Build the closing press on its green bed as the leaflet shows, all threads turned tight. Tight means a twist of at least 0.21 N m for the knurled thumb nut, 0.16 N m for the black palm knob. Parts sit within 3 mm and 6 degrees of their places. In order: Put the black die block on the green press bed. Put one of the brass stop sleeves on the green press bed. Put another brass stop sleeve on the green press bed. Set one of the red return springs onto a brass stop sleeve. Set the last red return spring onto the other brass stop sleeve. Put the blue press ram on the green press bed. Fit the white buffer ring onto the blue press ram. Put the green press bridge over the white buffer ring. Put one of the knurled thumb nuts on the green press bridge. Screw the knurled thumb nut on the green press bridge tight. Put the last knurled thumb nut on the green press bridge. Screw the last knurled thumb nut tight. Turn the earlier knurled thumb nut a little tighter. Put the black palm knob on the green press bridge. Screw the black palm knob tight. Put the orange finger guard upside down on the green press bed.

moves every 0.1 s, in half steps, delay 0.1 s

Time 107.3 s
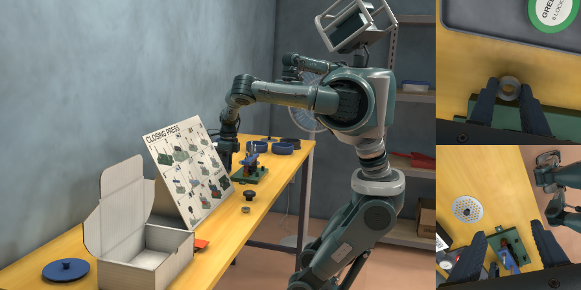C513 R574575756493599487587500451055e641535799 L512627701500600500539500592027e523539636

L540392495500584500500
L544388496500590500500
L546388497498594500500
L546390497498594500500
L545398494498594500500
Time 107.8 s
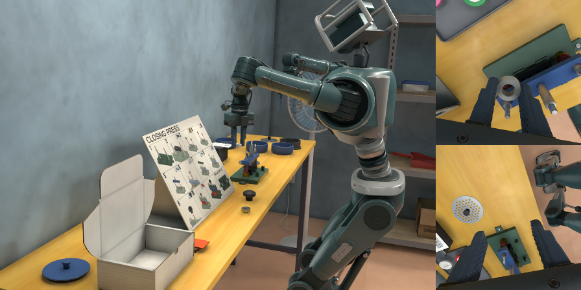C513 R574575756493599487587500451055e641535799 L524596701500600500595500531027e524522628

L545416494500592500500
L538466497500582500500e504488499
L532516497498568500500e499508506
L519542498499540498500e494520507
L506544499
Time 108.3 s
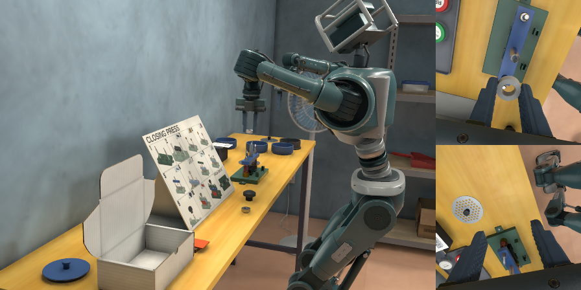C513 R574575756493599487587500451055e641535799 L533589700500600499595500469027e525519627

L500530500
hold
hold
hold
L506502518501500502500
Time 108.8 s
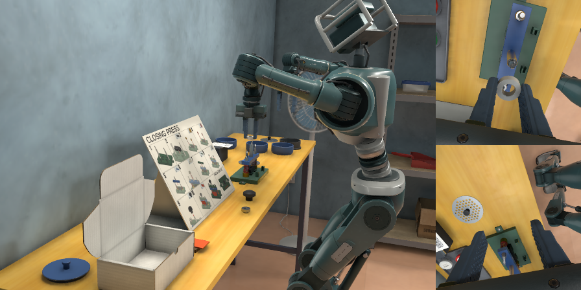C513 R574575756493599487587500451055e641535799 L533594700501600499594499467027e524522628

L513506532
L513522530
L506536516500500502500
L501540504
L500538500
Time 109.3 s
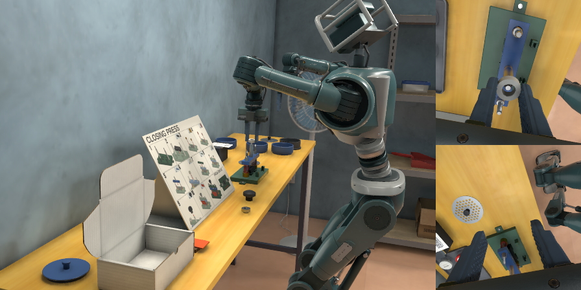C513 R574575756493599487587500451055e641535799 L535599705499600499594501467027e525525634

L500544500
L500554500
L500552500
L500542500
L500522502
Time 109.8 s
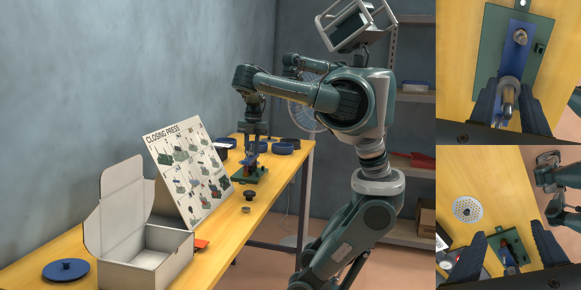C513 R574575756493599487587500451055e641535799 L535611705499600499594501467027e524531636

L500508500
hold
hold
R500500500500500500512 L500500500500500500521
hold
hold
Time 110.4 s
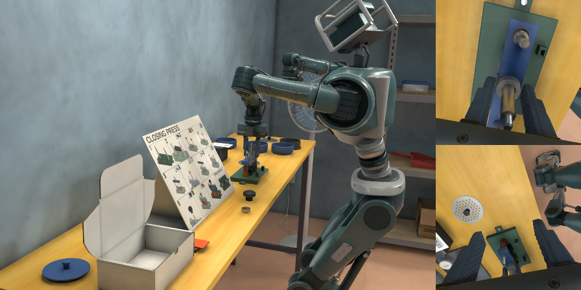C513 R574575756493599487587500451064e641535799 L535613705499600499594501467037e524533636

hold
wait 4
L500488500
L500468500
R491506496498498501500 L500438500
R477514486495496503500 L499408498
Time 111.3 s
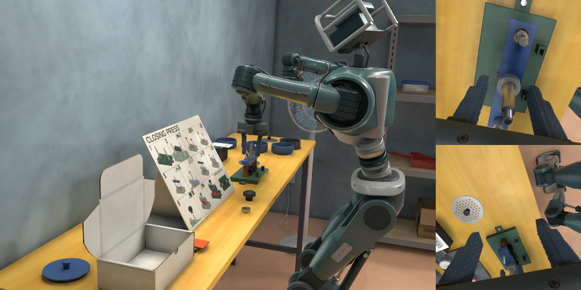C513 R574575756493599487587500451067e641535799 L535610705499600499594501467048e524531635

R455528475491492504500 L485402478509498496500
R435540464486486507500 L460422445525496490500e488474382
R417550453482482508500 L441442420536494486500
R408554447479482509500 L433452410540494487500
R406556446479480509500 L434454408540492487500
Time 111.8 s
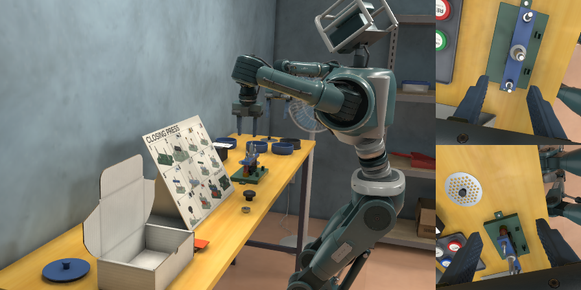C513 R561583749490597477591499460067e630534799 L528589695504599515595501469048e523524613

R406558448477480509500e411514485 L434454408540492487500
R407556449477482509500 L432454407540492487500
R413550452480482507500 L432454407540494487500
R429542460482484506500 L432452407540494487500
R449530471486490505500 L432450407542492490500
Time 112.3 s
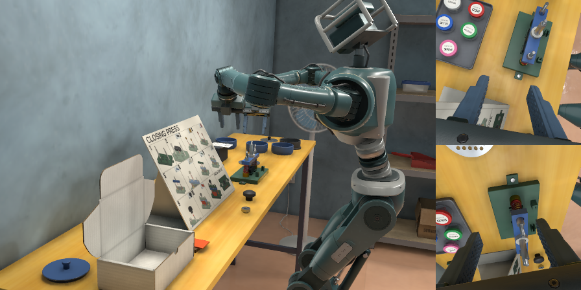C513 R535599734491589456597499478067e604541793 L510576669513583554597500476048e535537569

R469516482493494504500 L432450407542492490500e556524429
R487506493498498501500 L432450405541494491500
L433452410541494491500
R500500500 L439454413539494493500
L448460428532494495500
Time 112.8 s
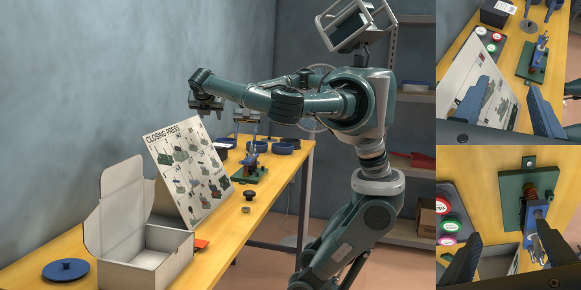C513 R530603731491587451598500481067e600543792 L495564646514559579598500482048e545542557

L461470447524496495500
L477484470515498497500
L491494487
hold
hold
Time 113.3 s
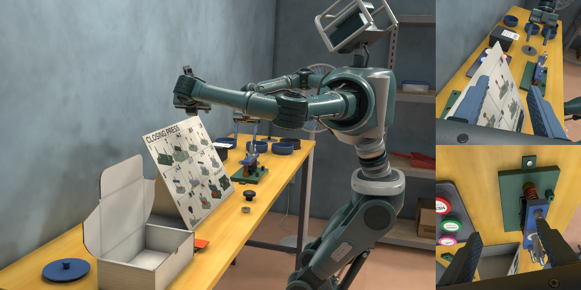C513 R530603731491587451598500481067e600543792 L486557634513542590599500485048e547544556

hold
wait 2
B502503500
B504508500
B507514500
B510520501
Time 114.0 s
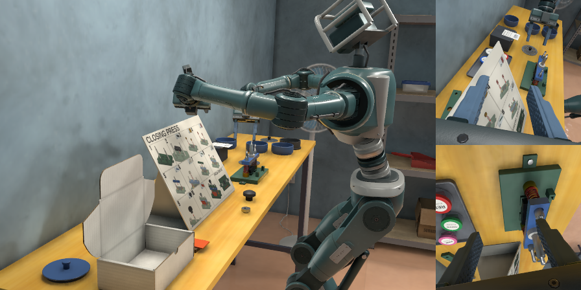C513 R529602730491587451598500481067e599543791 L485557633513543590599500485048e546544555

B513525501
B515530501
B517533501
B518535501
B519536501
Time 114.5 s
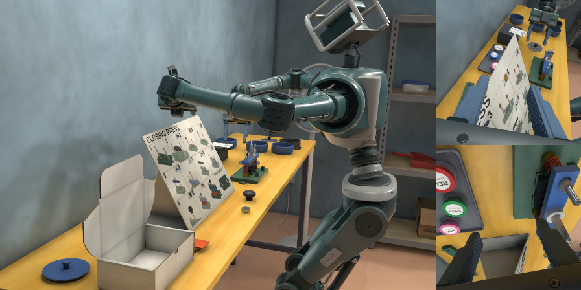C513 R516602718491587451598500481067e585543777 L473557621513542590599500486048e532544541

B520537501
B519537501
B518536501
B517533501
B516530501
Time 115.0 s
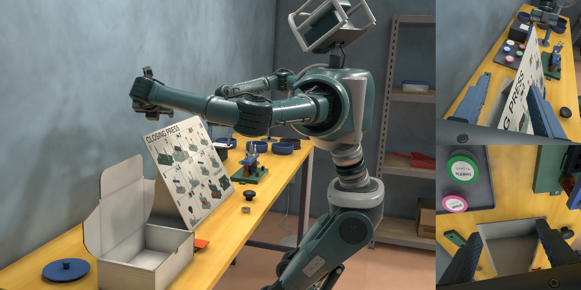C513 R501603704491587451598500482067e571543765 L458557607512542590599500486048e520544529

B513526501
B511521501
B508516501
B505510500
hold
